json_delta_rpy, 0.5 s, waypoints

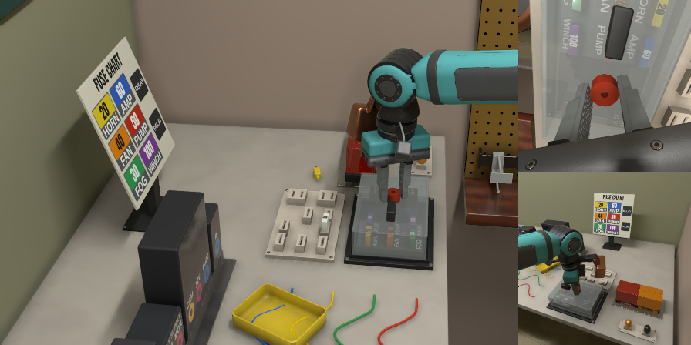R 506 -108 79, 0 1 -100, 86 50 0, 27. Base. Camera 334 1137 864, 28 -81 -51, -95 -30 -4

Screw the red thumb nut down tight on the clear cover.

{"arm": {"position": {"x": 0.3, "y": 0.8, "z": 0.0}, "rotation": {"roll": -0.1, "pitch": 0.2, "yaw": -52.3}, "grip": 0.20}}
